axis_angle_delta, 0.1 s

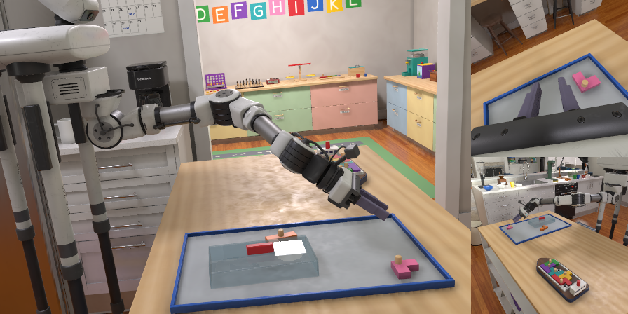R 929 -388 109, 79 -21 -58, -25 -97 0, 30. Base. Camera 639 -1359 525, -2 97 -26, 100 0 -9

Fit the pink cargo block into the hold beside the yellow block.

position: -0.5 -5.0 -0.9; rotation: 0.00 0.03 -1.00 5.3
base: 0.0 0.0 0.0
